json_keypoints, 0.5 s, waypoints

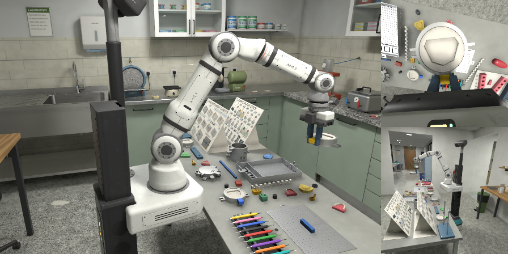R 566 -222 331, 0 -1 -100, 10 -100 1, 22. Base. Camera -306 -945 713, 42 86 -30, 90 -44 0
{"arm": {"points": [566.4, -221.1, 451.0, 564.5, -201.4, 330.8, 568.5, -242.9, 331.2]}, "base": [0.0, 0.0, 0.000]}

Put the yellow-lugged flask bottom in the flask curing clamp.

{"arm": {"points": [565.3, -219.8, 452.9, 564.9, -210.3, 332.9, 566.8, -230.2, 333.0]}, "base": [-38.3, -15.9, 0.265]}
